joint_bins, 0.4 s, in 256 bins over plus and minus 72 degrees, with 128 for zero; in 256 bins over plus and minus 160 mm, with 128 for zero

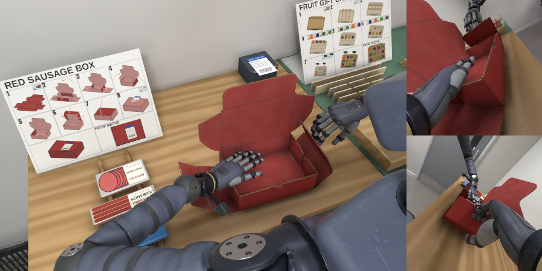R joints 56 73 -75 106 139 -52 -85, 423 -210 108, 2 41 -91, 5 91 41, 49, tips 15 15 125, 21 78 126, 4 79 125, -13 79 122, -27 81 109. L joints 49 52 -85 108 100 -16 -40, 434 55 6, 5 -42 -91, -38 83 -41, 31, tips 58 -103 75, 26 -144 97, 4 -153 102, -18 -145 97, -39 -124 85. Torso joints 702. Base. Camera -54 317 832, 65 -20 -74, -34 -94 -4

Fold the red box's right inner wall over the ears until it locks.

140 119 117 136 107 139 154 130 128 128 128 128 128 128 128 128 128 128 128 128 128 128 128 128 128 128 128 127 128 129 79 128 128 127 128 128 128 128 128 128 128 128 128 127 128 128 128 128 128 128
